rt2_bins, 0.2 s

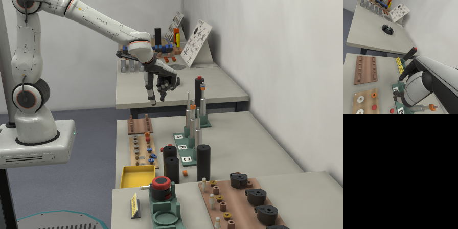R 552 71 188, 0 0 -100, 65 76 0, 23, tips 21 36 176, 22 97 178, 9 62 106, -14 57 93, -31 56 85. Base. Camera 425 -1483 701, 11 93 -35, 99 -13 -3

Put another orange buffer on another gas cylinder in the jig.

0 110 126 99 128 128 128 212 128 128 128 128 128 128 128 128 128 128 128 128 128 128 128 128 128 128
